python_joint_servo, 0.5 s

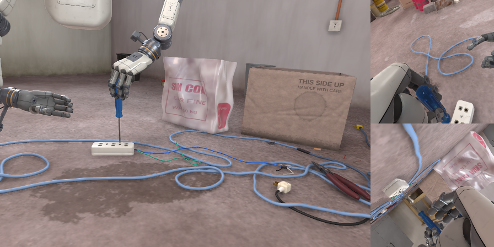R joints 26 20 -80 31 -4 66 -73, 391 -26 122, 74 67 3, -64 72 -28, 50, tips 15 14 124, 21 79 125, 4 79 125, -12 80 122, -27 82 109. L joints 87 40 -148 79 33 24 64, 431 156 193, -12 -22 -97, -63 77 -10, 11, tips 16 -34 123, 24 -59 126, 4 -61 125, -13 -52 122, -28 -55 109. Torso joints 15. Camera 1246 157 329, -93 25 -26, 24 97 7
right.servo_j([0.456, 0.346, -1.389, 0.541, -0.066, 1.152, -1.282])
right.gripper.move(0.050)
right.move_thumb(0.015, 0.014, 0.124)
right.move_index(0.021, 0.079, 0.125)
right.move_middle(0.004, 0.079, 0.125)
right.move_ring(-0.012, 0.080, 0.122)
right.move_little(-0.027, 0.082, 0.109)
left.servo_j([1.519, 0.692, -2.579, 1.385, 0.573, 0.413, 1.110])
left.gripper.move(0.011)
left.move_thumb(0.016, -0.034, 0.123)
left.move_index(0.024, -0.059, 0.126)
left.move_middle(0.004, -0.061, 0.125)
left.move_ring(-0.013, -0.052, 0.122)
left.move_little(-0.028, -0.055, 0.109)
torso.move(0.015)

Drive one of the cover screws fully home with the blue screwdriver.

right.servo_j([0.456, 0.350, -1.389, 0.551, -0.066, 1.147, -1.281])
right.move_thumb(0.015, 0.014, 0.125)
right.move_middle(0.004, 0.080, 0.125)
left.servo_j([1.489, 0.618, -2.573, 1.221, 0.306, 0.617, 1.209])
left.gripper.move(0.001)
left.move_thumb(0.016, -0.062, 0.110)
left.move_index(0.020, -0.040, 0.118)
left.move_middle(0.005, -0.046, 0.117)
left.move_little(-0.028, -0.056, 0.109)
